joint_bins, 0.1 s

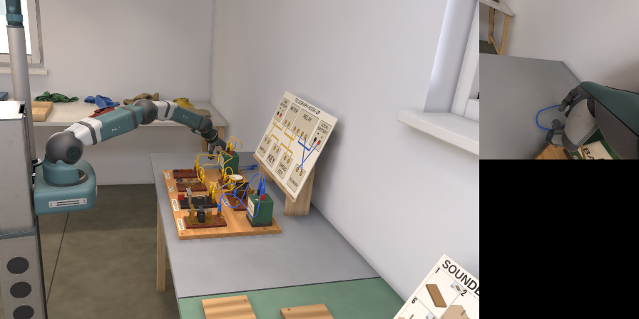R joints -28 70 43 27 12, 750 399 56, -1 14 -99, 95 32 3, 11, tips 17 29 106, 18 66 108, 6 43 74. Torso joints 649. Base. Camera 38 -1443 755, 39 86 -33, 92 -39 7

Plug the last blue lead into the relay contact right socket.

127 132 126 126 128 31 128 128 128 128 128 128 128 128 128 128 128 128 128
